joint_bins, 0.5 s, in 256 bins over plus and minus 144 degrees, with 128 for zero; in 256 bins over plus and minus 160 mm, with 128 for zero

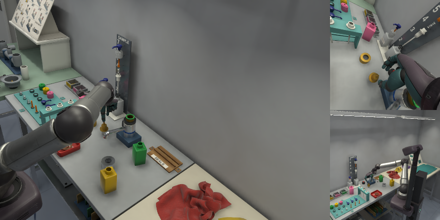R joints 60 49 80 101 -48 38 -4, 565 30 110, 0 0 -100, 82 58 0, 37, tips 15 21 124, 23 73 125, 6 73 126, -10 40 66, -22 39 60. Torso joints 563. Base. Camera -160 -702 857, 72 41 -55, 56 -82 13

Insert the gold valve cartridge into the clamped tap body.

128 129 128 128 127 128 128 99 128 128 128 128 128 128 128 128 128 128 128 128 128 128 128 129 128 128 128
